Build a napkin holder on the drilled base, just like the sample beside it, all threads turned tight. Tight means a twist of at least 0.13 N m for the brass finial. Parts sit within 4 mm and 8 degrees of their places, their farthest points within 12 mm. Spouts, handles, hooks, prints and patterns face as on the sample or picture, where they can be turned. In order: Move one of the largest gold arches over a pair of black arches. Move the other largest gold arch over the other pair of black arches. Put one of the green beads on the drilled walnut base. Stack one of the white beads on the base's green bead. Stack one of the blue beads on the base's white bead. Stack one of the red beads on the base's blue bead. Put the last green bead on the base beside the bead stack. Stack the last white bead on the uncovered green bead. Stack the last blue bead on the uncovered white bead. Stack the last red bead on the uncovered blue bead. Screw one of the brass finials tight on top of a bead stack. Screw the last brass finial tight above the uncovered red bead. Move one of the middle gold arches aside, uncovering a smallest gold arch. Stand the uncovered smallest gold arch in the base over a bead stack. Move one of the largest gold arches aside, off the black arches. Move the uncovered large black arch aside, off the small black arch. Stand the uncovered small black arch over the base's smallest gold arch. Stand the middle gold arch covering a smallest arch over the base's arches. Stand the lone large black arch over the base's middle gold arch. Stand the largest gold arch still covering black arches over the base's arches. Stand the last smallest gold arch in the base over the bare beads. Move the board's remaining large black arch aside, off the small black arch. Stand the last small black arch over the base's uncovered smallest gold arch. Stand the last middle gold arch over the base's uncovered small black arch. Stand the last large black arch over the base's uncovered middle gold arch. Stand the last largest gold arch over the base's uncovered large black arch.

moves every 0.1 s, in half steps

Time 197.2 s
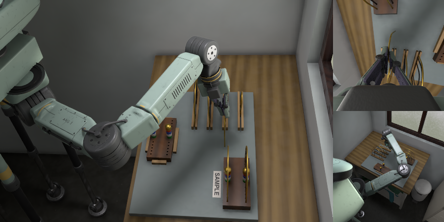C547 R520744471524597497404524511002e443702410

R500508500
hold
hold
hold
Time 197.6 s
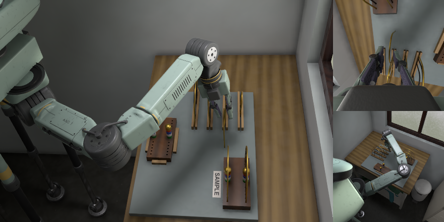C547 R520745471524597497404524511024e443702410

hold
R500496500
R496484501
R497470507
